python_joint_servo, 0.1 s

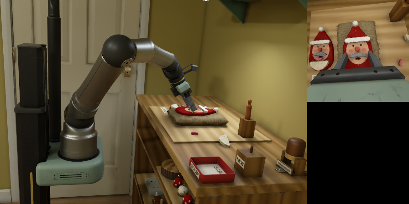R joints -110 -45 -74 123 -75 60 -114, 513 40 80, 54 -1 -84, 0 -100 0, 64. Torso joints 375. Camera 75 -1113 404, 22 94 -25, 98 -21 7
arm.servo_j([-1.914, -0.778, -1.292, 2.153, -1.303, 1.048, -1.991])
arm.gripper.move(0.064)
torso.move(0.375)

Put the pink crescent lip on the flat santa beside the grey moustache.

arm.servo_j([-1.894, -0.747, -1.241, 2.103, -1.253, 1.109, -1.974])
